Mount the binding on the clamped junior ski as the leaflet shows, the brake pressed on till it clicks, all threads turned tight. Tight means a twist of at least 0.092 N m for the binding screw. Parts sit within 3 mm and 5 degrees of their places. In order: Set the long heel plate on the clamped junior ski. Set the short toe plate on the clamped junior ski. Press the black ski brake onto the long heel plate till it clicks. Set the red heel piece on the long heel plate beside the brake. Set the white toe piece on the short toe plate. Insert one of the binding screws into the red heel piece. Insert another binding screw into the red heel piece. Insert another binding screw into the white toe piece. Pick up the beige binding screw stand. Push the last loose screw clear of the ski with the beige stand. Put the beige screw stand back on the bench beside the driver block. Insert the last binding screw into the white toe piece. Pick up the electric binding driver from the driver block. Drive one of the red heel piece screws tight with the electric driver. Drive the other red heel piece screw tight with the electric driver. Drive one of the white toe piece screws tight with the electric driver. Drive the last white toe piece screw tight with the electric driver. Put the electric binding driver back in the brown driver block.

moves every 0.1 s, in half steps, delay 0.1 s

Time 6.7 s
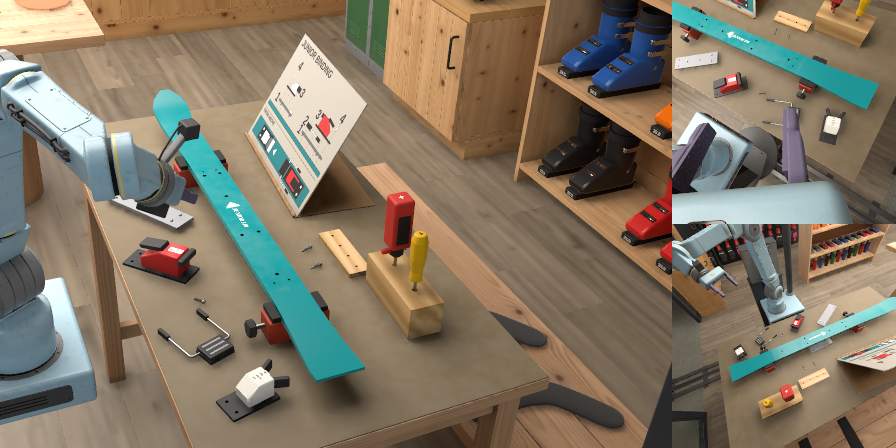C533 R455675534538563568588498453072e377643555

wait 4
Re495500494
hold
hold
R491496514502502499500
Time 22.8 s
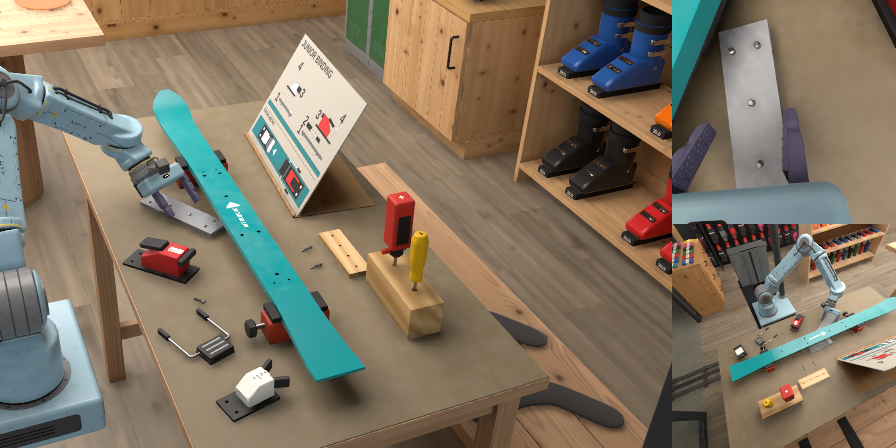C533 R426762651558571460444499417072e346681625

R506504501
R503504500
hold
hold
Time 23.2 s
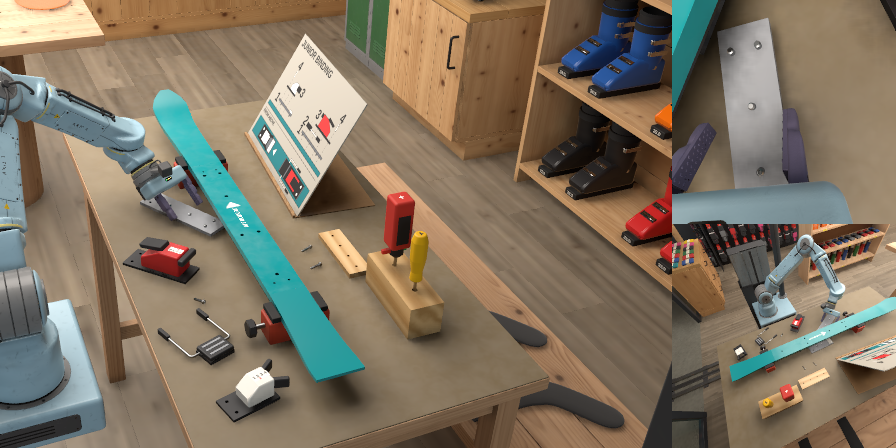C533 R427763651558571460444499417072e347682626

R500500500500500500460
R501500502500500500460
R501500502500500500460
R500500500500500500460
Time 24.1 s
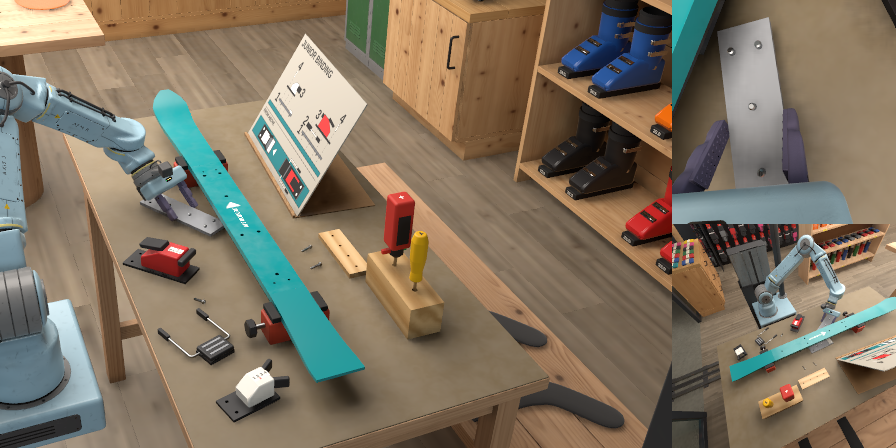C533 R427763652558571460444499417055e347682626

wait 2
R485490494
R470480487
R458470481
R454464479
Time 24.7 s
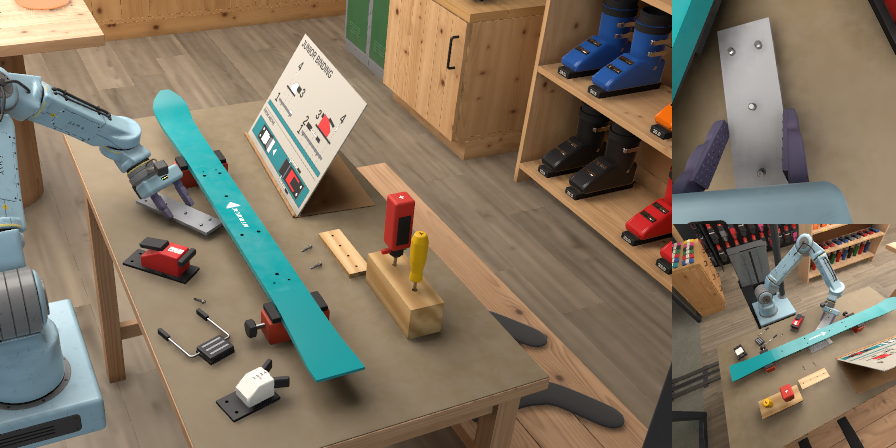C533 R422759649558571460444499417055e343678622

R461450482
R475434486
R492410493500496500500
R507398492500488500500
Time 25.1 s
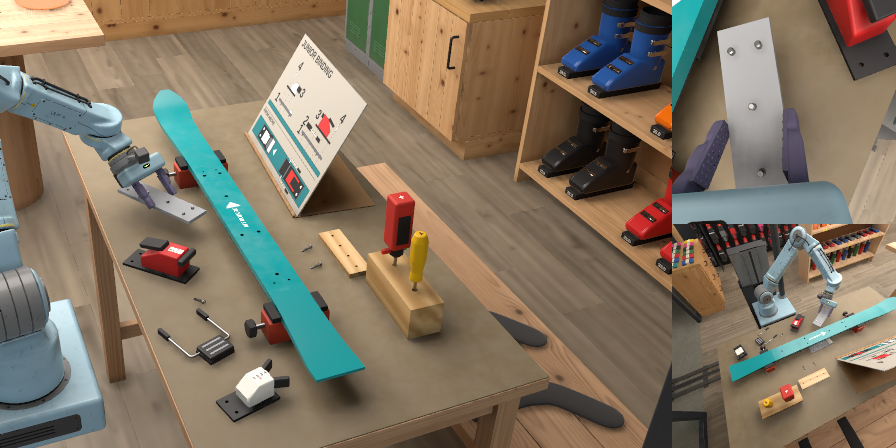C533 R416748646558571460444500417055e340669611

R531422482499470498500e522440429
R551452472499450498500e531438422
R560478467499440498500e534442422
R558494467502438499500
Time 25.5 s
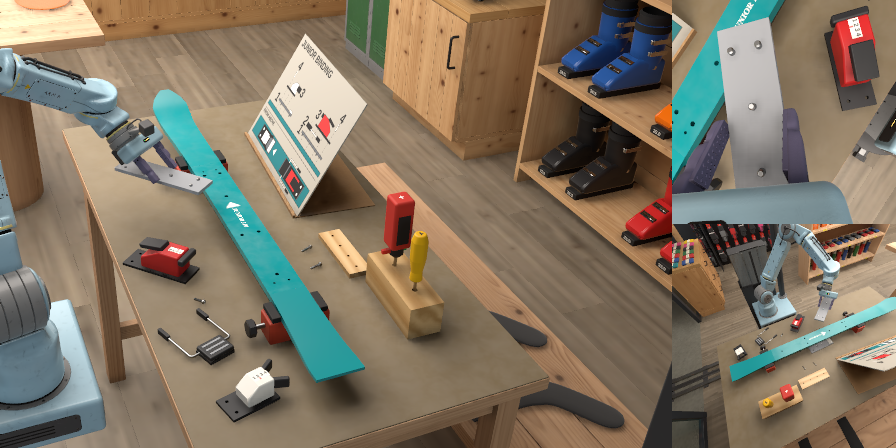C533 R423733642567571477469499405055e346656595

R558502467502438499500
R556502468500438500500
R556500468500436500500
R552500469502438499500
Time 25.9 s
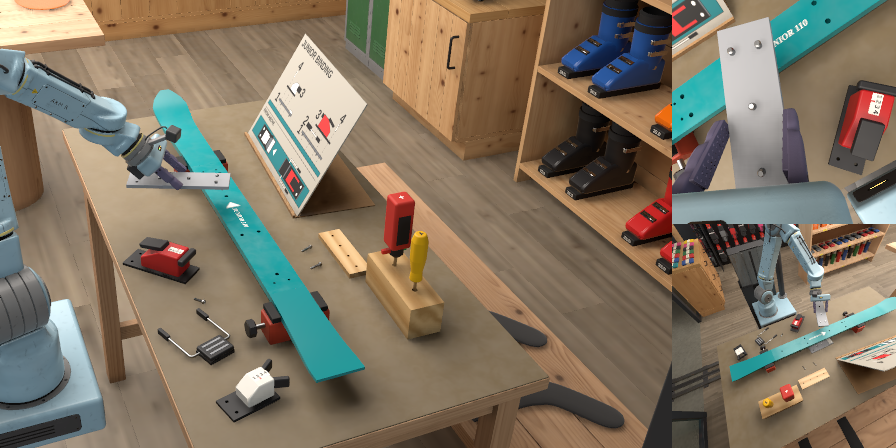C533 R436733635570571510515499401055e355648581

R546500471503446500500
R540500473500452500500
R538500474500456500500e516500505
R536500475500454500500e521502514
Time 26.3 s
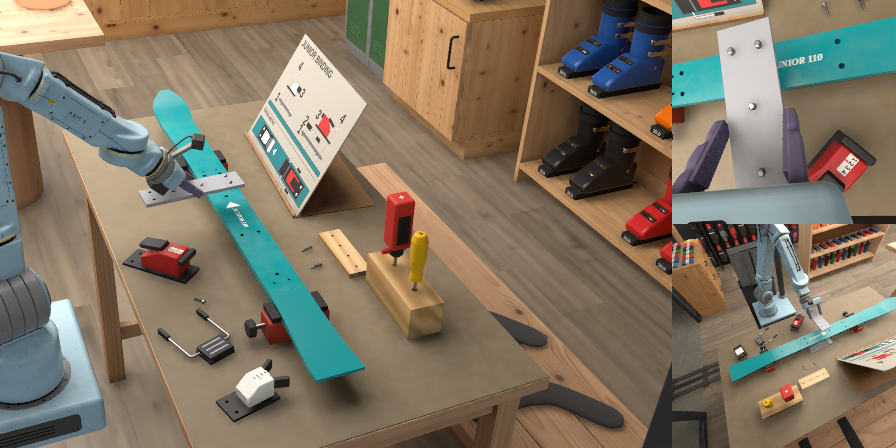C533 R446733629561571537552500415055e361646577

R538500474500452500500e535502516
R538498474500454500500e544504519
R535498476500458500500e546506525
R532498479502460499500e550510533
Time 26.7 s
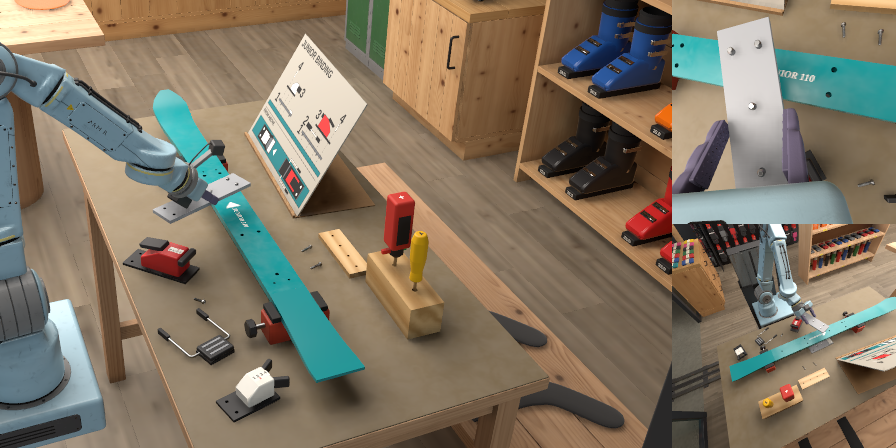C533 R454733623542571556581499441055e370647581

R530498477502460499500e553514538
R532500476500460500500e560520543
R531500474500460500500e568524544
R532500473500456500500e576530545
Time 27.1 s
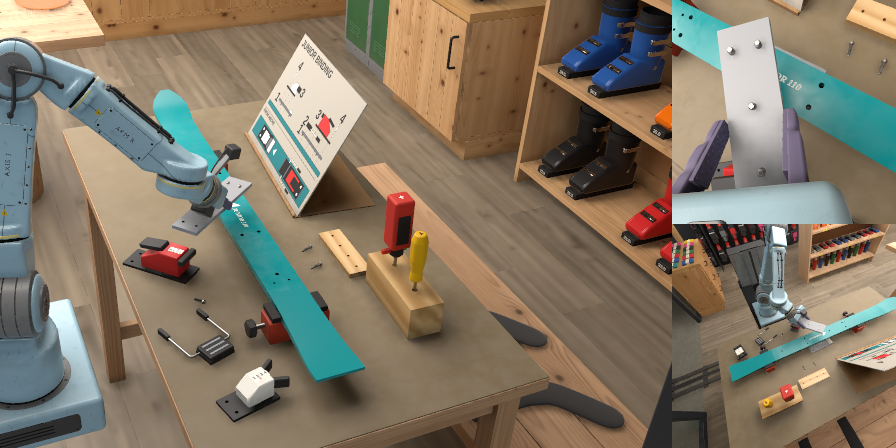C533 R460733618526571566593499464055e382651590

R536500471500454500500e587536543
R539500468500450500500e595542537
R542498466500446500500e603548531
R542500463500444500500e606554521
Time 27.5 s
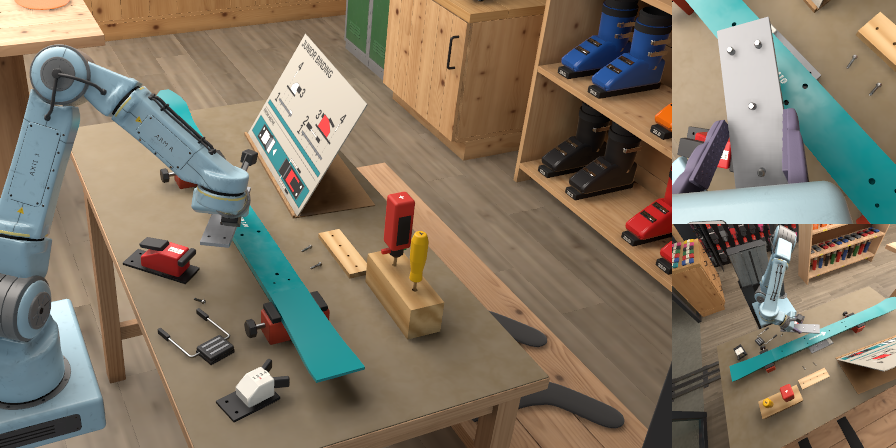C533 R470733611497571570600499504055e402660598

R541502462500444500500e600546500
R537504462500448500500
R525514474501466502500
R513526488500482500500
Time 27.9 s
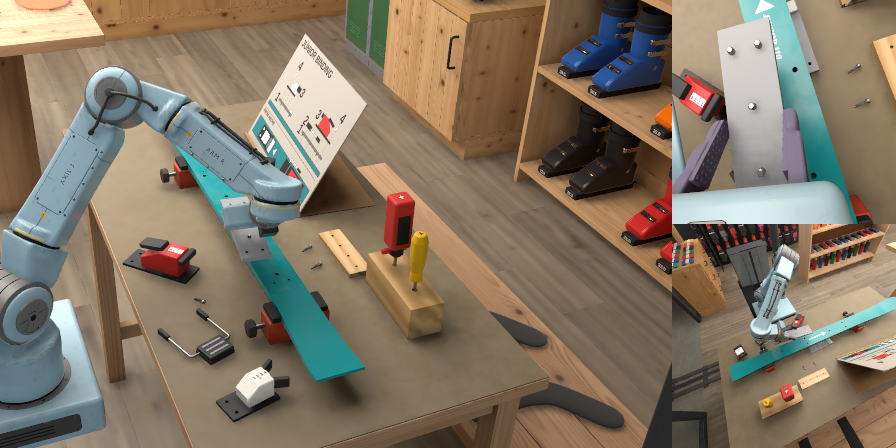C533 R477734603474571566593500537055e420668596

R505520496500492500500
hold
hold
hold
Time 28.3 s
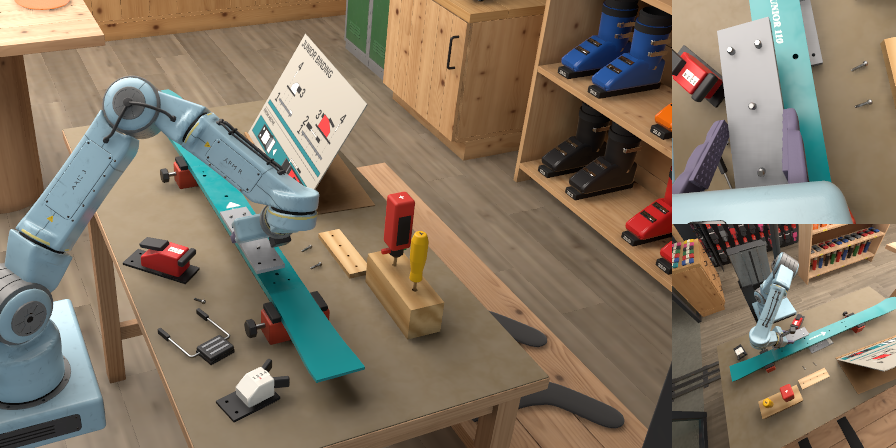C533 R478737602470570564591500542055e423670597

hold
hold
R514510505
R527520510
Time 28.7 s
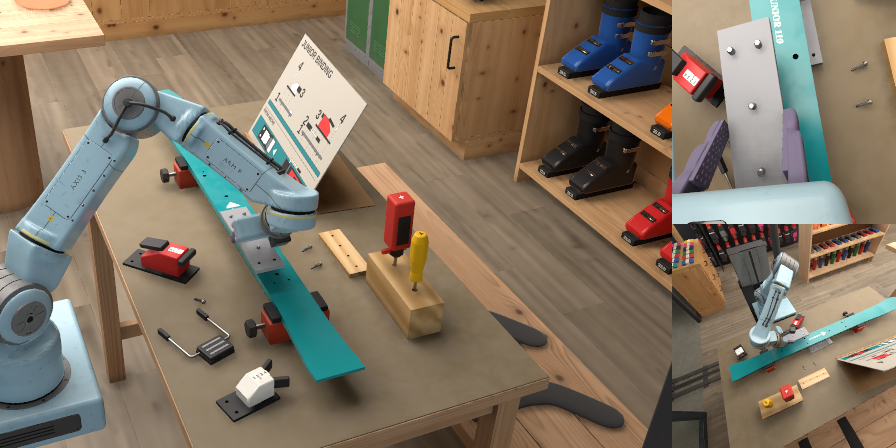C533 R480738603470571564591500542055e424670597

R534528512500502500500
R530528510e526532515
R519530506e520532520
R507526502e512526519
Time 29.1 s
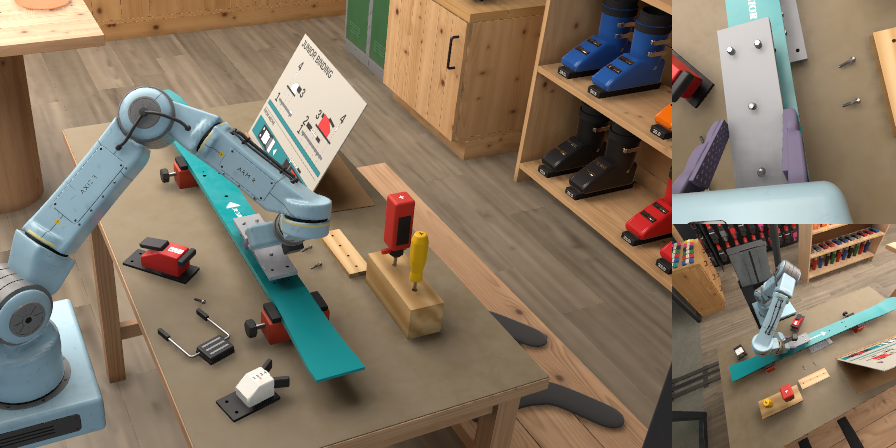C533 R485745605471571565591500541055e430677600

R500520500
R500518500
R500512500
R499508498
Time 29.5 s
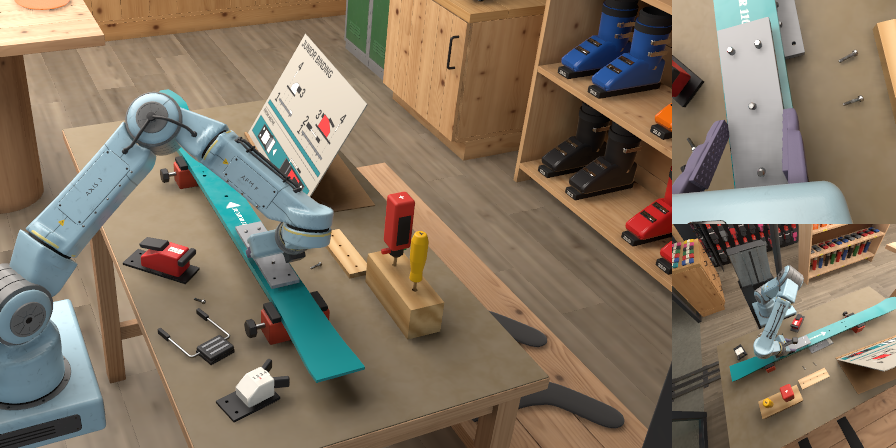C533 R485748605471571565591500541055e431680602

R500506500
R500506500
R500504500500500500500
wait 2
R500502500500500500510
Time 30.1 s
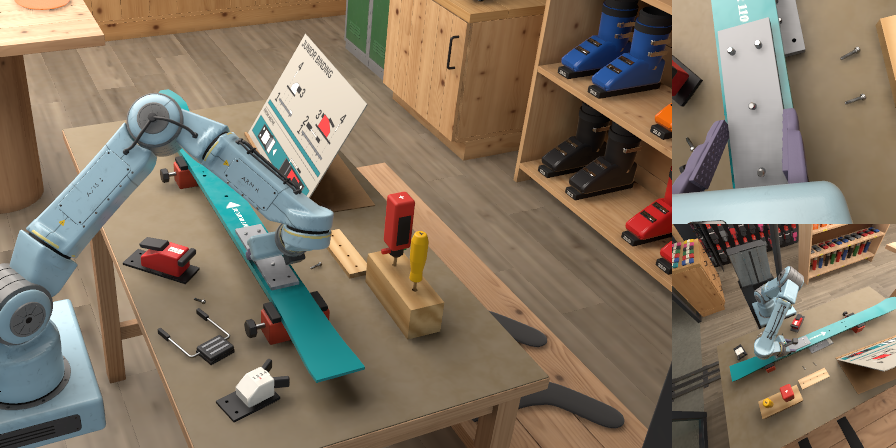C533 R485748605471571564591501541055e431680602

R500502500500500500517
R503500500
R504496502
R504488502
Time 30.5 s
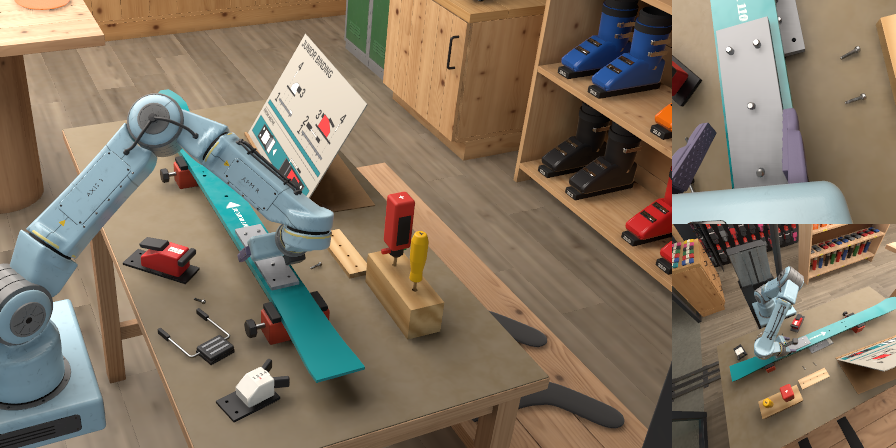C533 R486748605471571564591501541072e431681602

R501478502
R500468500
R500462500
R500464500
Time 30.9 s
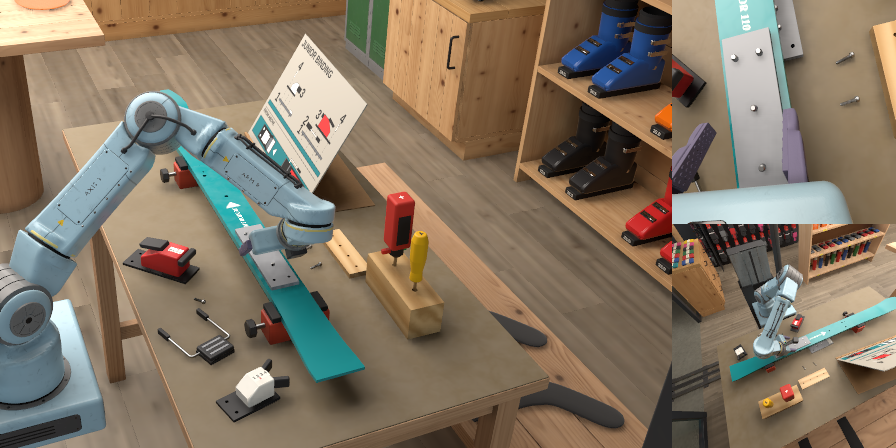C533 R486743605471571564591501541072e429677600

R500474500
R500486500
hold
hold
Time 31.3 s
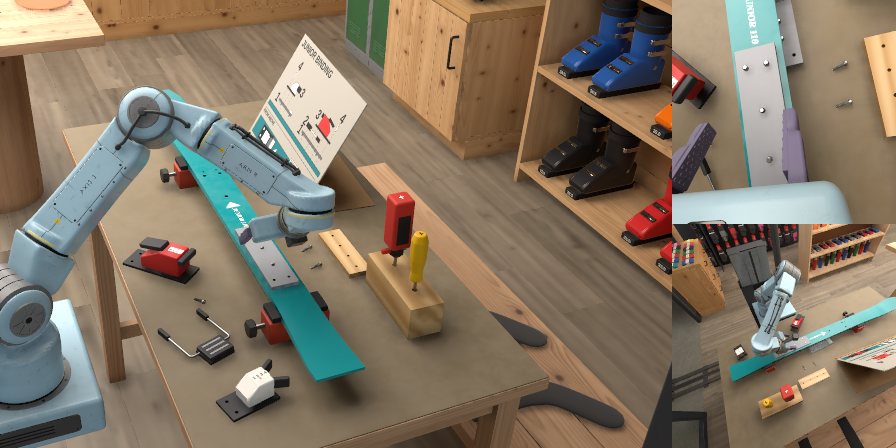C533 R486738605471571564591501541072e428675599

B500502500
B500510500
B500524500
B500537500
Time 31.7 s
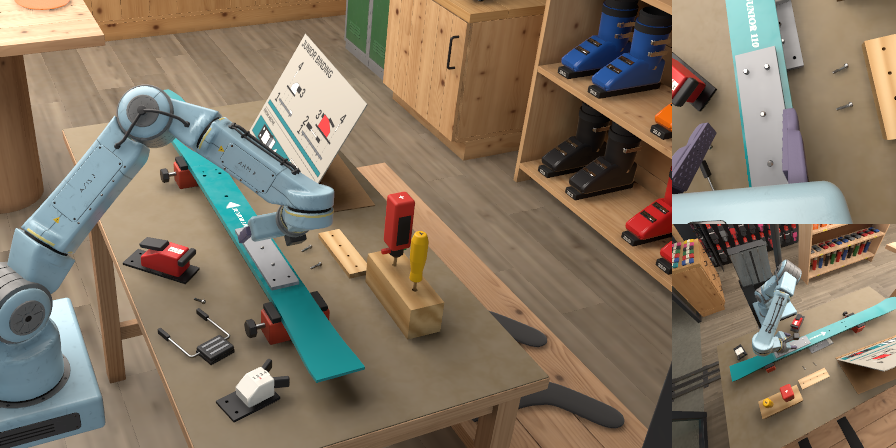C533 R484738609471571564591501541072e426675603

B500540500
R500500500 B500532500
B500517500
hold
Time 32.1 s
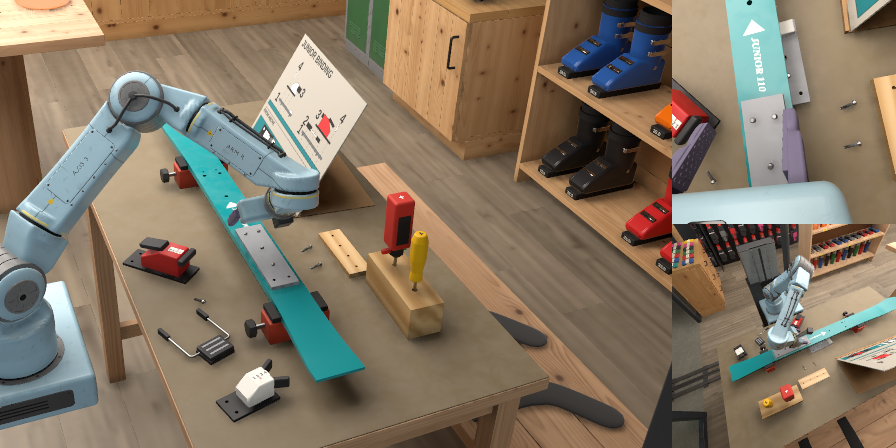C533 R478738622471571564591501541072e421675615

hold
hold
hold
hold
